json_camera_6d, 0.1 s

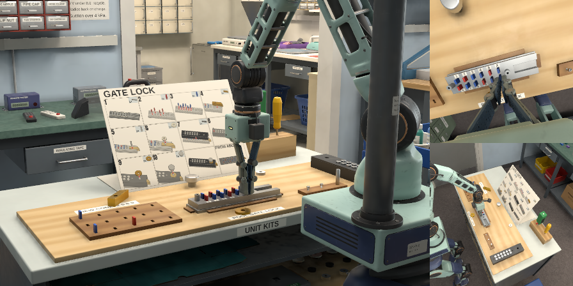R 79 107 1547, 0 97 23, 86 -12 49, 4. Base. Camera 1395, 0 -97 -23
{"arm": {"position": [0.079, 0.107, 1.547], "rotation": [-0.508, -0.197, 0.839, 0.861, -0.118, 0.494], "gripper": 0.004}, "base": [0.000, 0.000, 0.000]}

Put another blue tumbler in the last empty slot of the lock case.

{"arm": {"position": [0.079, 0.106, 1.547], "rotation": [-0.509, -0.197, 0.838, 0.861, -0.117, 0.495], "gripper": 0.014}, "base": [0.000, 0.000, 0.000]}
